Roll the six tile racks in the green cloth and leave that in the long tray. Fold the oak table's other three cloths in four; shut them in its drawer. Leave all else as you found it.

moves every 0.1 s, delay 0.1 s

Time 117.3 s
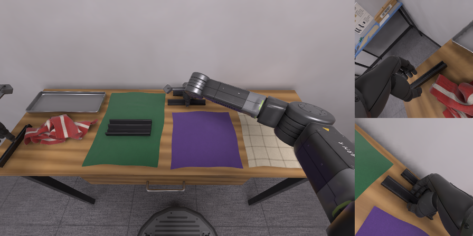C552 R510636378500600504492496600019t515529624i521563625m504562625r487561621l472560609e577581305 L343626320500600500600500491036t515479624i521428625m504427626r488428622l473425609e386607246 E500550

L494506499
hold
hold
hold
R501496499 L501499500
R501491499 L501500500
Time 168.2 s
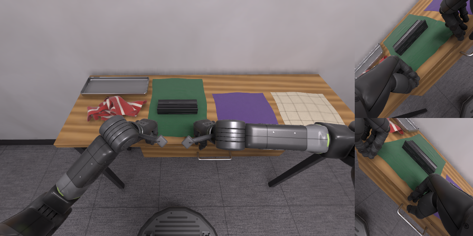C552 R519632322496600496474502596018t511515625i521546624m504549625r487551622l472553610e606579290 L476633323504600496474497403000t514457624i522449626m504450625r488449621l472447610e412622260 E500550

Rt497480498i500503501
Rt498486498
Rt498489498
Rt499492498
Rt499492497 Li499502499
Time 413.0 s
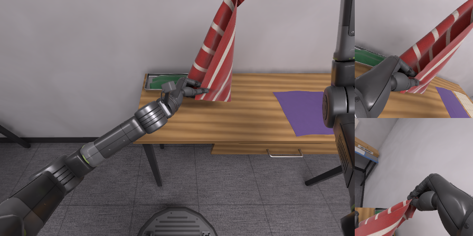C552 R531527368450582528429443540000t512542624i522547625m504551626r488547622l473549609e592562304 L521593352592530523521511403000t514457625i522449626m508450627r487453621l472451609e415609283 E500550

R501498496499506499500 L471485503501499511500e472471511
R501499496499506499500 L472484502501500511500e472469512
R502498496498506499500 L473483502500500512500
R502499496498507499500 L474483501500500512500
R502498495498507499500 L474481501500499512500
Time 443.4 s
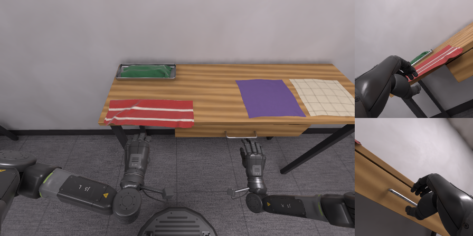C552 R573658332500531595500405531038t515520624i521573626m504573625r487574622l472576609e612604260 L472631318501573569500569427021t515471624i521435625m504436625r487435621l473433609e395597280 E500550

R499501512t500506500i500494500m500495500r500495500l500495500
R499501515t500501500i500499500m500499500r500496500l500497500
R499502516t500508498i500495499m500498499r500497500
R499502516t500501500i500498500m500498500
R499502516500501499500t500506498i500496499m500498499
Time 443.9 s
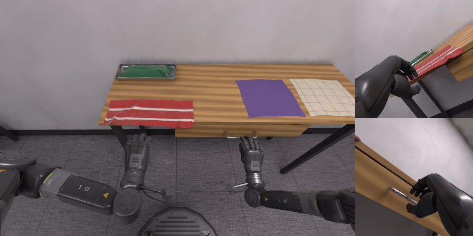C552 R573659337500531595500405531025t515527624i521567625m504568625r487567622l472569609e611604262 L472631318501573569500569427021t515471624i521435625m504436625r487435621l473433609e395597280 E500550

R499502516t501515496i499492498m500495499
R499502513t500502500i500498500m500499500
R500501510t501507498i500496499m500498499
Rt499489503i500505501m500502501
R499499502t499491502
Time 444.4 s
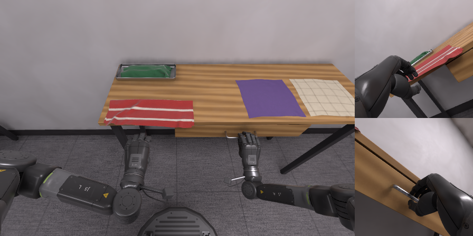C552 R573660344501531595500405531009t516537622i521560624m504563624r487566622l472568609e607606264 L472631318501573569500569427021t515471624i521435625m504436625r487435621l473433609e395597280 E500550

R499499500t499492502
hold
hold
Rt500505500i500496500m500495500r500495500l501495500
hold
Rt500505500i500496500m500495500r500495500l500495500
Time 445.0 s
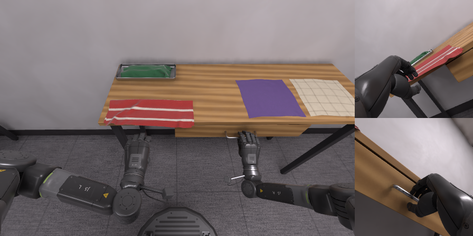C552 R572660344501531595500405531017t515531624i521563625m504563625r487564622l472566609e607606264 L472631318501573569500569427021t515471624i521435625m504436625r487435621l473433609e395597280 E500550

Rt500504500i500496500m500495500r500495500l500495500
Rt500504500i500496500m500495500r500495500l500495500
Rt500504500i500496500m500495500r500494500l500495500
Rt500504500i500496500m500495500r500494500l500495500
Rt500504500i500495500m500495500r500499500l500495500
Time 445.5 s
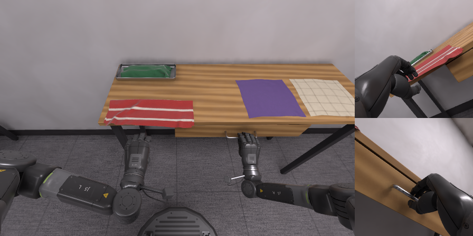C552 R572660344501531595500405531003t515538624i521557625m504554626r487556622l472557609e607606265 L472631318501573569500569427021t515471624i521435625m504436625r487435621l473433609e395597280 E500550

Rt500504500i500495500l500496500
Rt500499500i500495500l501500500
Rt502514494i500494497m501496498r501496499l501498499
Rt504529486i499486493m501493496r501495498l501497499
Rt506539478i498480489m501490494r501493497
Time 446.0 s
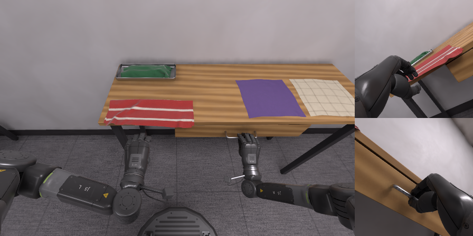C552 R572660345501531595499405531000t515541623i521552625m504550625r488554622l472555609e607606264 L472631318501573569500569427021t515471624i521435625m504436625r487435621l473433609e395597280 E500550

Rt505536479i499482490
Rl500496499
hold
Ri500482491l501495499
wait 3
R500498497
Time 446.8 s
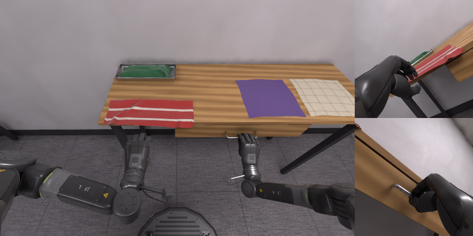C552 R572660345502531595498405531000t515543623i520551624m505549624r488554621l472556610e607606264 L472631318501573569500569427021t515471624i521435625m504436625r487435621l473433609e395597280 E500550

R500498495e502498502
R499498492500499502500l502494498
R499498490
R499498488
R499498487
R499498487
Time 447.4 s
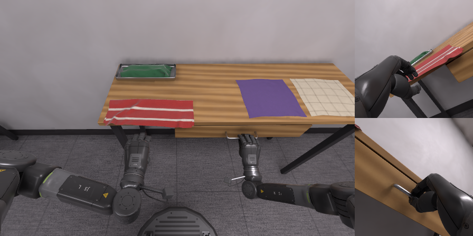C553 R572660343501531595499405531000t515543623i520552624m505549624r488554622l472556610e608605264 L472631318501573569500569427021t515471624i521435625m504436625r487435621l473433609e395597280 E500550

R499498487
R499498489
R499498491
hold
hold
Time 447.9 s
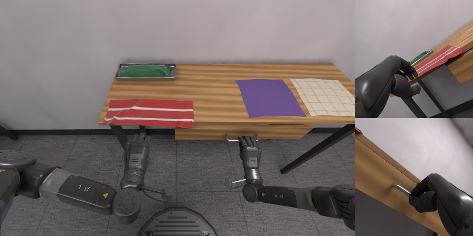C553 R572660340501531595498405531000t515543623i520552624m505549624r488554622l472556610e609605263 L472631318501573569500569427021t515471624i521435625m504436625r487435621l473433609e395597280 E500550

hold
R499498492t506536479m500491495l501496499
R499498488
R499498482
R499498477
R499498473
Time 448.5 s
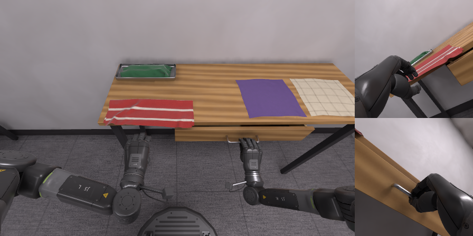C553 R572660336501531595498405531000t515543623i520552624m504549624r488554622l472556610e610605261 L472631318501573569500569427021t515471624i521435625m504436625r487435621l473433609e395597280 E500550

R499498471
R499498470
R499498470
R499498471500500501500
R499498471
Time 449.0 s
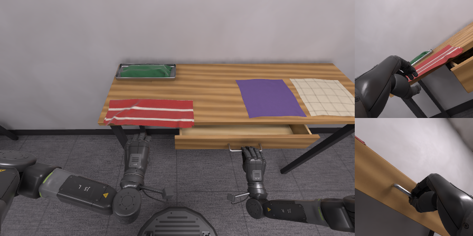C553 R572660325502531595498405531000t515543623i520552624m504549624r488554622l472556610e612605257 L472631318501573569500569427021t515471624i521435625m504436625r487435621l473433609e395597280 E500550

R499498471
R498498471
R498498471
R498498471
R498498471
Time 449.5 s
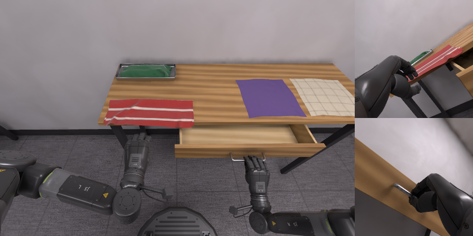C552 R572660314502532595498405532000t515543623i520552624m504549624r488554622l472556610e614605252 L472631318501573569500569427021t515471624i521435625m504436625r487435621l473433609e395597280 E500550

R498498471
R498498470
R498498470
R498498473
R498498478
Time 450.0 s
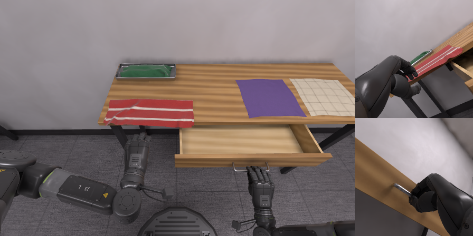C552 R573660303502531595498405532000t515543623i520552624m504549624r488554622l472556610e615605248 L472631318501573569500569427021t515471624i521435625m504436625r487435621l473433609e395597280 E500550

R498498484
R498498489
hold
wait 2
R498498493
R498498491
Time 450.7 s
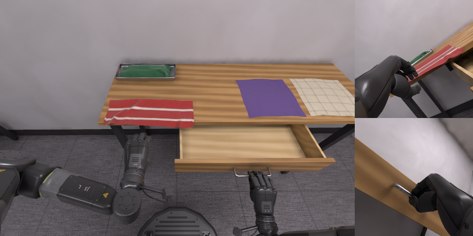C552 R573660301502531595498405531000t515543623i520552624m504549624r488554622l472556610e615605246 L472631318501573569500569427021t515471624i521435625m504436625r487435621l473433609e395597280 E500550

R498498489
R498498488
R498498488e501500492
R497498488e501501490
R497498488
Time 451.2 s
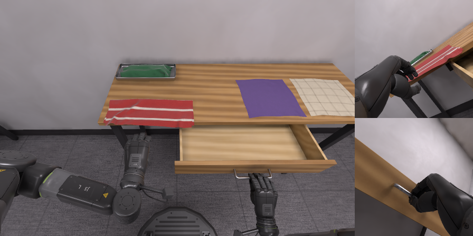C552 R573660298502531595498405531000t515543623i520552624m504549624r488554622l472556610e616605244 L472631318501573569500569427021t515471624i521435625m504436625r487435621l473433609e395597280 E500550

R497498488
R498498488
R498498488
R497498488e501500491
R497498488e501501490
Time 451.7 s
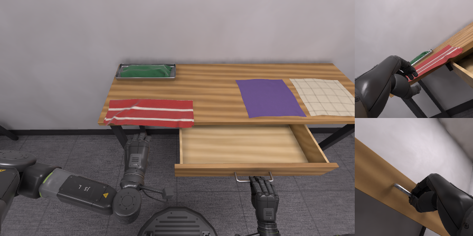C552 R573660295502531595498405531000t515543623i520552624m504549624r488554622l472556610e616605242 L472631318501573569500569427021t515471624i521435625m504436625r487435621l473433609e395597280 E500550

R497498488e501500490
R497498488e500500492
R497498488e500500493
R497498488e500501493
R497498488e501501493
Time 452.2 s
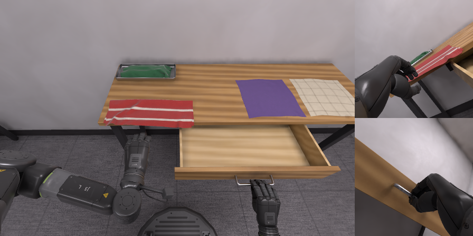C552 R573661292502531595498405531000t515543623i520552624m504549624r488554622l472556610e616606240 L472631318501573569500569427021t515471624i521435625m504436625r487435621l473433609e395597280 E500550

R497498488e501500492
R497498488
R497498488
R497498488
R497498488
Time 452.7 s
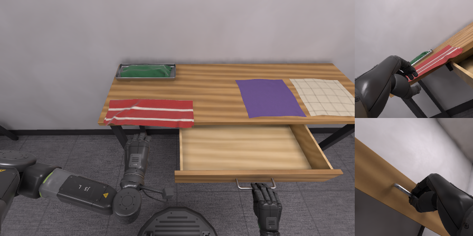C552 R573660289502531595498405531000t515543623i520552624m504549624r488554622l472556610e616606237 L472631318501573569500569427021t515471624i521435625m504436625r487435621l473433609e395597280 E500550

R497498488e500500491
R497498488e500500489
R497498488
R497498488
R497498488
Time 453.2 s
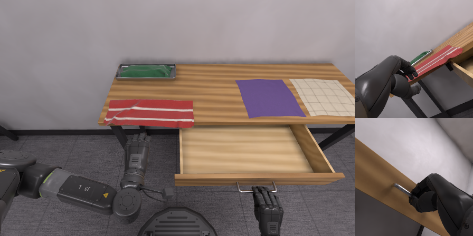C552 R573661286502531595498405531000t515543623i520552624m504549624r488554622l472556610e616606234 L472631318501573569500569427021t515471624i521435625m504436625r487435621l473433609e395597280 E500550

R497498488
R497498489e500500492
hold
hold
hold
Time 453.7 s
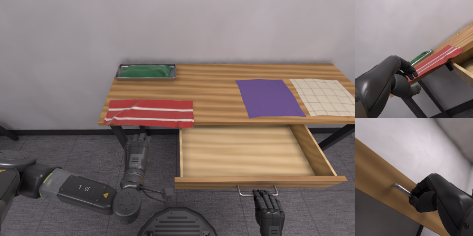C552 R573661283502531595498405531000t515543623i520552624m504549624r488554622l472556610e616606232 L472631318501573569500569427021t515471624i521435625m504436625r487435621l473433609e395597280 E500550

R499499500500500500500
hold
hold
hold
R499499501500500500500
hold
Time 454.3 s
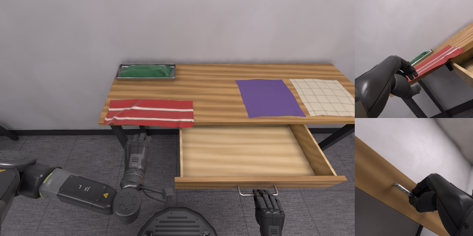C552 R573661284503531595497405531000t515544623i520552624m504549624r488554621l472556610e617606233 L472631318501573569500569427021t515471624i521435625m504436625r487435621l473433609e395597281 E500550

hold
R499499500t505534479
Rt505532480i500483492m500493496 Lt500501500i500499500m500498500r500499500l500498500
R499498498500499502500t502515492i500493497m500497498r500498499l501498499 Lt500507500i500493500m500493500r500493500l500493500
R498497495500499503500t500497499i501502500m500501500r500501500l501500500 Lt500512500i500488500m500487500r501488500l500487500
R497497494500499504500t500496500i502504501l500501500e500500493 Lt500516500i500484500m500484500r501487500l500484500
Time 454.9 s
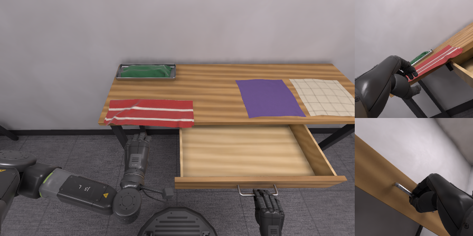C552 R573661284503531595496405531000t514543622i519552624m503548624r488553621l472556610e616606233 L472631318501573569500569427025t515473624i521433625m504433625r487433621l473431609e395597281 E500550

Rt500497500i501504501m500502500r500502500l500502500 Lt500512500i500488500m500488500r500488500
Ri500503500m500501499r500502500l500503500
Rt500498500i500503500m500501499r500502499l500504500 Ll500498500
Rt500491501i500509500m500511500r500506499l501507500
Rt501483501i500514500m501517499r500513499l501509500
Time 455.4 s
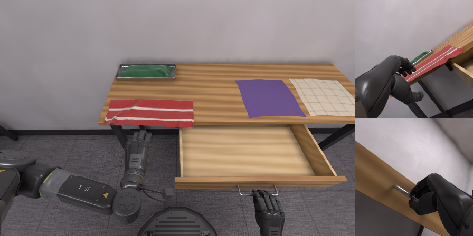C552 R572660283501531595499405531004t514537623i520558625m503554625r487558622l472560610e617606231 L472631318501573569500569427057t515489624i521417625m504417625r487416621l472414609e395597281 E500550

Rt501481501i500518501m501523499r501516500l499516500
Rt500482501i500518501m501519500r500516500l500517500
Rt500487500i501514500m500514500r500514500l501513499
Rt500493500i500506499m500506500r500509500l501509499
hold
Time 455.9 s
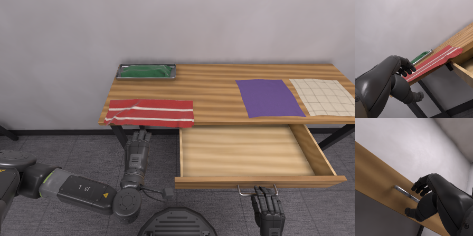C552 R572660282501531595499405531055t515512624i521583626m504582625r487581621l473582609e617606231 L472631318501573569500569427058t515490624i521417625m504417625r487416621l472414610e395597281 E500550

Rl500503500
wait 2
R500499500
R500499499
R500499498e500499493
R499499497e500499490
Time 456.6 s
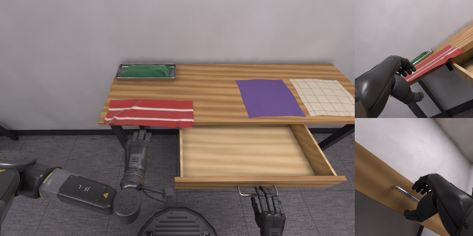C552 R572660282501531595499405531057t515511624i521583625m504583625r488584621l473586609e617606230 L472631318501573569500569427058t515490624i521417625m504417625r487416621l472414610e395597281 E500550

R499498495e500499490
R499498494e501499492
R500497492e501498489
R500496488e501497485
R500495486e501496484
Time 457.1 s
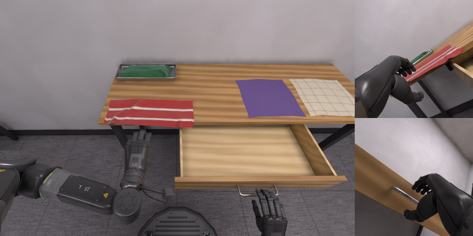C552 R572659278501531595499405531057t515511624i521583625m504583625r488584621l473586609e617605225 L472631318501573569500569427058t515490624i521417625m504417625r487416621l472414610e395597281 E500550

R500494488e501496487
R499489493499499500500e506491490 L499499503499502500500
R498482499497498500500e512484494 L498497507498504500500
R497474502494495500500 L496494512495508501500
R496465504492493500500 L494491517493512501500
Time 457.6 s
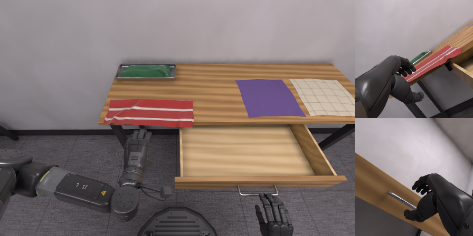C552 R572653275498535594498406535057t515511624i521583625m504583625r488584621l473586609e621599221 L471630320504574567496567426058t515490624i521417625m504417625r487416621l472414610e392593281 E500550

R495458506490490500500 L493489521491516502500
R493455507489489500500 L492488524491518502500
R492457507488488500500 L492488525490519502500
R491461508488488499500 L492489524490518502500e476455491
R490469509489489499500 L493491523491516502500e483462493
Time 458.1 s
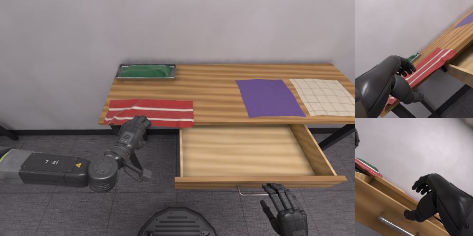C552 R568635277485550585491413549057t515511624i521583625m504583625r488584621l473586609e632580226 L469626329516583553474556421058t515490624i521417625m504417625r487416621l472414610e381577278 E500550

R490477510490490499500 L494493521493515502500e489470495
R488483512490490498500 L495496520494514502500e493476497
R486486515490489498500 L495497519494513502500
R483487518490488497500 L495496519494512503500
R481488520490487497500 L496497519494512503500
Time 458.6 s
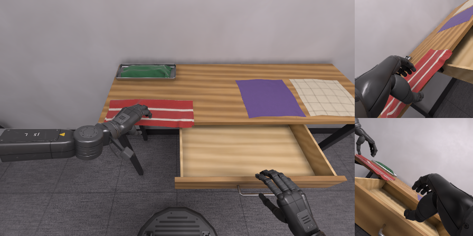C552 R561626283471566569477425562057t515511624i521583625m504583625r488584621l473586609e637558233 L466624339524590537452544424058t515490624i521417625m504417625r487416621l472414610e375560277 E500550

R478489522490487496500 L497497519495513503500
R476489525490486495500 L496498519495513503500
R474490527490486495500 L496497518495512504500
R473491528491485495500 L496497518495512504500
R475493527492487495500 L497497516495511504500
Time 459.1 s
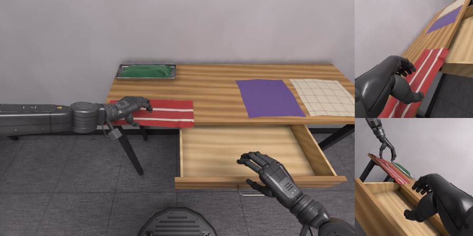C552 R551622292464578552459437566058t515511624i521583625m504583625r488584621l473586609e637552234 L465623346525593525436536431058t515490624i521417625m504417625r487416621l472414610e378551281 E500550

R478494523493489495500 L497498514496509503500
R480494520494491496500 L498498511497507502500
R481494517495492497500 L497499510497506502500
R482495516496492497500 L498499509498506502500
R483496515496493497500 L498499508498506503500
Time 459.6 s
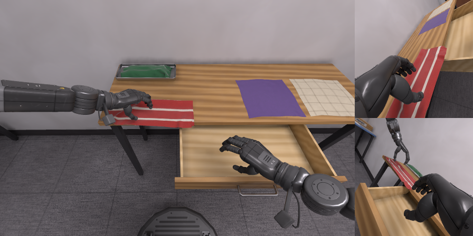C552 R540620302462586536443448563057t515511624i521583625m504583625r488584621l473586609e636561237 L464622352524596516425528440058t515490624i521417625m504417625r487416621l472414610e386538289 E500550

R483496516496493497500 L499499508498506502500
R482496516496493497500 L499498509498505502500
R479496518496491496500 L499499509498506502500
R476497521495490495500 L499499510498507503500
R472496524495489495500 L498498512497509503500
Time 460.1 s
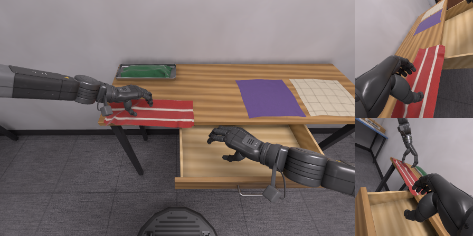C552 R532619309463589526433455559057t515511624i521583625m504583625r488584621l473586609e634568246 L463622356522597511419524446058t515490624i521417625m504417625r487416621l472414610e392534293 E500550

R470496526495489494500 L499498513497510504500e520494513
R467496526496488493500 L499498514498510504500e517500512
R466497526496488493500 L500499513498510504500e515506512
R464499526497488493500 L501500513498510503500e514510512
R461500527497488493500 L502500513498511504500e515511512
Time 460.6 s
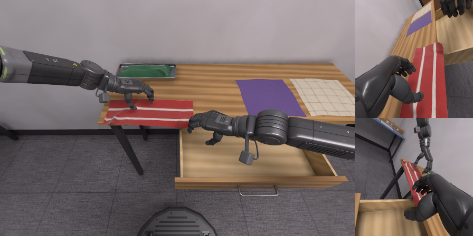C553 R515618322470595511417468546057t515511624i521583625m504583625r488584621l473586609e622569277 L463622362516599503409516461058t515490624i521417625m504417625r487416621l472414610e402533299 E500550

R456501528497487492500 L503500513499511504500e515514513
R453503530497486491500 L504501513499512504500
R451503531498486491500 L505502513499512504500e519518513
R451504531498486491500 L506502513499512504500e521519513
R451505530498486492500 L506503512499511504500e521521512
